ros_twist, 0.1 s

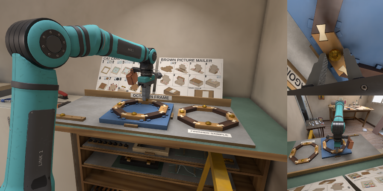R 721 -57 69, 0 1 -100, -100 5 0, 31. Base. Camera -138 -461 338, 87 42 -26, 44 -90 1

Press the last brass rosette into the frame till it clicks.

twist: {linear: {x: -0.059, y: 0.049, z: 0.078}, angular: {x: 0.00, y: 0.00, z: 0.00}}
gripper: {position: 0.031}
cmd_vel: {linear: {x: 0.000, y: 0.000}, angular: {z: 0.00}}
